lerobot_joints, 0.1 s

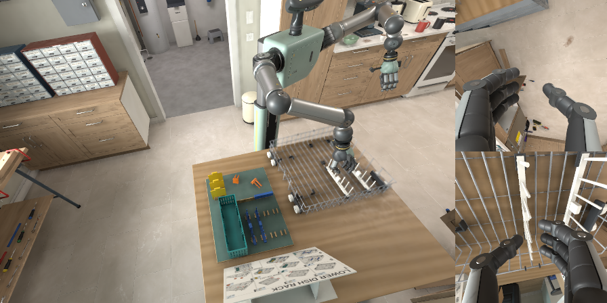R joints 93 36 -107 89 -62 -8 73, 643 -185 126, 29 7 -96, 31 94 16, 26, tips 0 -21 145, 23 20 147, 0 22 147, -23 20 146. L joints 135 69 -120 128 -82 5 107, 471 343 301, 28 1 -96, -73 64 -21, 35, tips 0 27 145, 23 -26 146, 0 -26 146, -23 -26 147. Torso joints 834. Base. Camera 869 -943 1014, -59 31 -75, 56 82 -10
{"right_j1.pos": 93.2, "right_j2.pos": 35.6, "right_j3.pos": -106.8, "right_j4.pos": 89.4, "right_j5.pos": -61.6, "right_j6.pos": -8.3, "right_j7.pos": 72.5, "right_grip.pos": 20, "right_thumb_x.pos": 0.0, "right_thumb_y.pos": -21.4, "right_thumb_z.pos": 144.6, "right_index_x.pos": 23.0, "right_index_y.pos": 19.6, "right_index_z.pos": 146.7, "right_middle_x.pos": 0.0, "right_middle_y.pos": 22.0, "right_middle_z.pos": 146.5, "right_ring_x.pos": -23.0, "right_ring_y.pos": 20.2, "right_ring_z.pos": 146.4, "left_j1.pos": 134.9, "left_j2.pos": 68.8, "left_j3.pos": -120.0, "left_j4.pos": 128.3, "left_j5.pos": -81.5, "left_j6.pos": 5.4, "left_j7.pos": 107.1, "left_grip.pos": 28, "left_thumb_x.pos": 0.0, "left_thumb_y.pos": 27.1, "left_thumb_z.pos": 145.0, "left_index_x.pos": 23.0, "left_index_y.pos": -26.0, "left_index_z.pos": 146.3, "left_middle_x.pos": 0.0, "left_middle_y.pos": -26.0, "left_middle_z.pos": 146.3, "left_ring_x.pos": -23.0, "left_ring_y.pos": -25.8, "left_ring_z.pos": 146.5, "t1.pos": 833.9, "forward.pos": 0.0, "left.pos": 0.0, "turn_left.pos": 0.0}

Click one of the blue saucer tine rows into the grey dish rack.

{"right_j1.pos": 95.9, "right_j2.pos": 36.0, "right_j3.pos": -105.0, "right_j4.pos": 90.5, "right_j5.pos": -65.3, "right_j6.pos": -6.4, "right_j7.pos": 73.5, "right_grip.pos": 19, "right_thumb_x.pos": 0.0, "right_thumb_y.pos": -22.0, "right_thumb_z.pos": 144.8, "right_index_x.pos": 23.0, "right_index_y.pos": 19.6, "right_index_z.pos": 146.5, "right_middle_x.pos": 0.0, "right_middle_y.pos": 20.1, "right_middle_z.pos": 146.5, "right_ring_x.pos": -23.0, "right_ring_y.pos": 20.5, "right_ring_z.pos": 146.3, "left_j1.pos": 134.9, "left_j2.pos": 68.7, "left_j3.pos": -120.0, "left_j4.pos": 128.2, "left_j5.pos": -81.5, "left_j6.pos": 5.4, "left_j7.pos": 107.1, "left_grip.pos": 28, "left_thumb_x.pos": 0.0, "left_thumb_y.pos": 27.6, "left_thumb_z.pos": 145.2, "left_index_x.pos": 23.0, "left_index_y.pos": -26.3, "left_index_z.pos": 146.3, "left_middle_x.pos": 0.0, "left_middle_y.pos": -26.4, "left_middle_z.pos": 146.4, "left_ring_x.pos": -23.0, "left_ring_y.pos": -25.6, "left_ring_z.pos": 146.6, "t1.pos": 833.8, "forward.pos": 0.0, "left.pos": 0.0, "turn_left.pos": 0.0}
